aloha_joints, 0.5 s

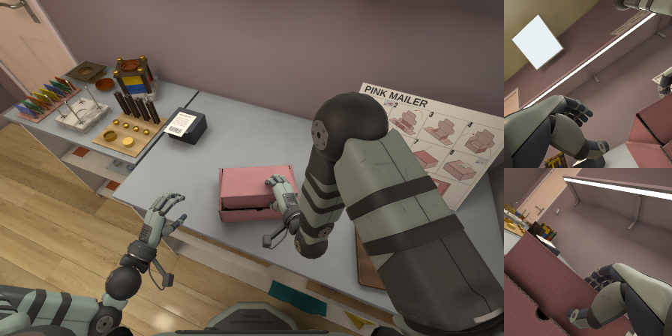R joints 110 -16 8 125 -3 89 7, 460 -50 116, 52 31 -80, 82 10 57, 49, tips 13 9 104, 18 70 105, 3 71 105, -11 71 102. L joints 42 62 56 120 -84 -6 -123, 395 183 154, 75 -53 -41, -49 -3 -87, 45, tips 13 -11 104, 18 -68 106, 3 -68 105, -10 -68 102. Torso joints 767. Base. Head 0 54. Camera 126 2 710, 58 0 -81, 0 -100 0
[0.737, 1.088, 0.973, 2.095, -1.460, -0.110, -2.140, 0.56, 0.013, -0.011, 0.104, 0.018, -0.068, 0.106, 0.003, -0.068, 0.105, -0.010, -0.068, 0.102, 1.925, -0.287, 0.142, 2.183, -0.051, 1.547, 0.131, 0.60, 0.013, 0.009, 0.104, 0.018, 0.070, 0.105, 0.003, 0.071, 0.105, -0.011, 0.071, 0.102, 0.767, 0.000, 0.000, 0.000, 0.000, 0.949]

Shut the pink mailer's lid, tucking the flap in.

[0.738, 1.088, 0.973, 2.098, -1.459, -0.109, -2.144, 0.56, 0.012, -0.010, 0.105, 0.018, -0.068, 0.106, 0.003, -0.068, 0.105, -0.010, -0.068, 0.102, 2.118, -0.197, 0.180, 2.228, -0.135, 1.066, 0.100, 0.74, 0.013, 0.003, 0.104, 0.018, 0.074, 0.105, 0.003, 0.075, 0.105, -0.011, 0.074, 0.102, 0.766, 0.000, 0.000, 0.000, -0.001, 0.949]
